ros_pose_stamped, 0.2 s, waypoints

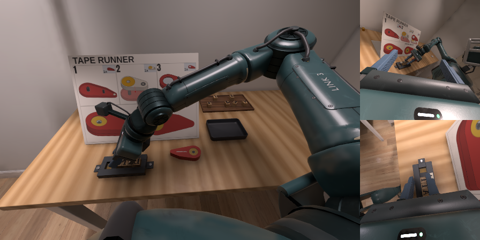R 366 73 67, 14 60 -79, 97 -23 -1, 30. L 289 355 328, 40 -91 -11, -80 -41 44, 110. Base. Head -19 42. Camera 108 -28 394, 70 -25 -66, -33 -94 0
right_pose: {position: {x: 0.3658, y: 0.0730, z: 0.0665}, orientation: {x: -0.742, y: -0.585, z: -0.255, w: 0.206}}
right_gripper: {position: 0.0300}
left_pose: {position: {x: 0.2885, y: 0.3551, z: 0.3281}, orientation: {x: 0.700, y: -0.256, z: 0.463, w: 0.481}}
left_gripper: {position: 0.1100}
base: {forward: 0.0000, left: 0.0000, turn_left: 0.000}
head: {pan: -0.337, tilt: 0.728}

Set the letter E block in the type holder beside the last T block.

right_pose: {position: {x: 0.3502, y: 0.0714, z: 0.0688}, orientation: {x: -0.695, y: -0.582, z: -0.318, w: 0.277}}
left_pose: {position: {x: 0.2886, y: 0.3548, z: 0.3283}, orientation: {x: 0.700, y: -0.256, z: 0.463, w: 0.480}}
